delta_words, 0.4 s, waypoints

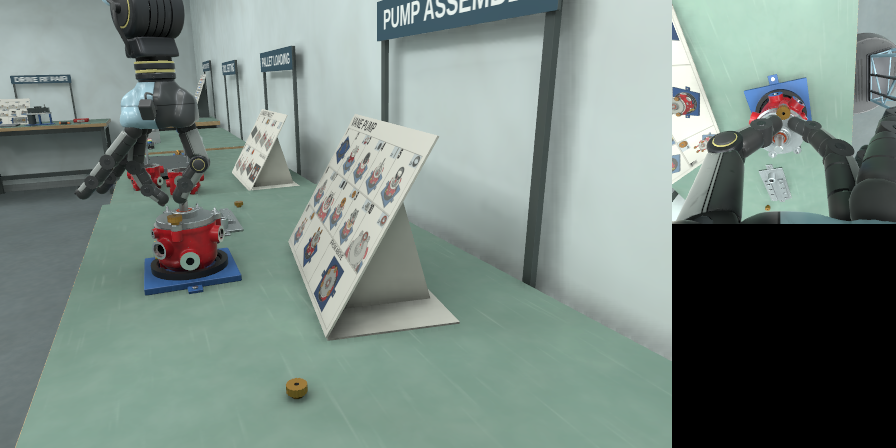R -276 175 801, 1 100 0, -100 1 -9, 6, tips 0 -14 175, 30 126 156, 0 15 178, -30 120 161. Base. Camera 338, -1 28 96, 100 2 0

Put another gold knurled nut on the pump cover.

R up 6 away 29 tipaway 0 open 17t500488500i500500500m500509500r500503497 B499500500
